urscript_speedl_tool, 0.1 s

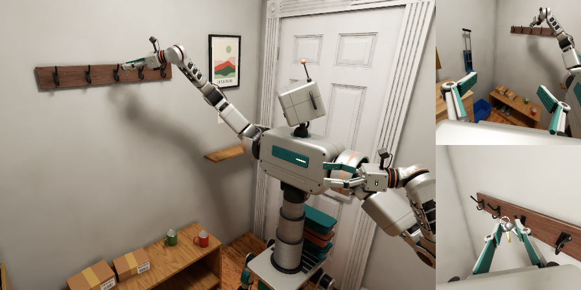R -451 81 1349, -96 21 17, 12 -26 96, 36. L 357 398 780, -93 9 34, 35 8 93, 144. Camera 1350, 0 35 94, 100 0 0

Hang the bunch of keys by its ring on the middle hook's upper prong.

speedl(in_tool([0.018, 0.057, 0.052, 0.00, 0.00, 0.00]), a=5) # right
rq_move(197) # right
speedl(in_tool([0.000, 0.000, 0.000, 0.00, 0.00, 0.00]), a=5) # left
rq_move(0) # left
